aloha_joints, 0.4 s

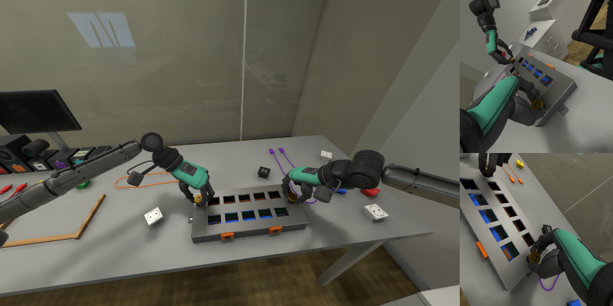R joints 85 68 -87 121 69 -48 19, 477 -157 872, 1 0 -100, 77 63 1, 20, tips 14 30 124, 24 63 125, 6 67 126, -11 43 56, -22 42 51. L joints 63 56 -59 106 102 -73 -56, 441 143 870, 0 -1 -100, 11 99 -1, 17, tips 18 -31 124, 24 -60 124, 7 -66 125, -10 -43 56, -22 -42 51. Torso joints 218. Base. Head 5 29. Camera 157 10 1281, 79 8 -61, 9 -100 -1
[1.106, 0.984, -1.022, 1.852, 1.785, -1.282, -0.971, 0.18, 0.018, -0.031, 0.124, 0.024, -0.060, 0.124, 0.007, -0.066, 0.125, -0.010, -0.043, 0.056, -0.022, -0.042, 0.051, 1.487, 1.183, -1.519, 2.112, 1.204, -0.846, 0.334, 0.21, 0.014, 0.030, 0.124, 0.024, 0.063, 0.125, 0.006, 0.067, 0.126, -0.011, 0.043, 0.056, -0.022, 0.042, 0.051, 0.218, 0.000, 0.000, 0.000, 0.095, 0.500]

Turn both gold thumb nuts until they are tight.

[1.129, 0.930, -1.024, 1.782, 1.810, -1.357, -1.088, 0.02, 0.006, -0.058, 0.112, 0.023, -0.055, 0.122, 0.006, -0.049, 0.117, -0.011, -0.044, 0.056, -0.021, -0.041, 0.051, 1.487, 1.182, -1.519, 2.105, 1.205, -0.846, 0.335, 0.05, 0.023, 0.053, 0.116, 0.021, 0.052, 0.122, 0.006, 0.052, 0.120, -0.011, 0.043, 0.056, -0.022, 0.042, 0.051, 0.218, 0.000, 0.000, 0.000, 0.095, 0.500]
